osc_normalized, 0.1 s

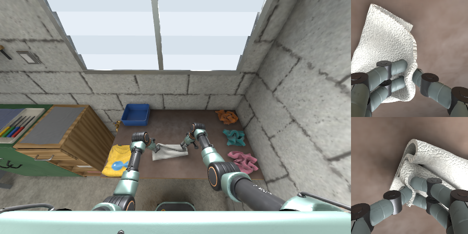R 525 -72 39, -3 28 -96, -52 82 25, 0, tips 0 -5 141, 12 9 145, -12 9 145. L 505 143 70, 24 -21 -95, 77 64 5, 3, tips 0 9 143, 12 -10 146, -12 -11 145. Base. Head 0 50. Camera 130 0 857, 64 0 -77, 0 -100 0

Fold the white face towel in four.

[0.000, 0.000, 0.000, 0.000, 0.000, 0.000, 1.00, 0.000, 0.000, 0.000, 0.000, 0.000, 0.000, 0.000, 0.000, 0.000, 0.041, 0.005, -0.019, 0.012, -0.014, 0.003, 1.00, 0.000, 0.000, 0.000, 0.000, 0.000, 0.000, 0.000, 0.000, 0.000, 0.000, 0.000, 0.000, 0.000, 0.000]
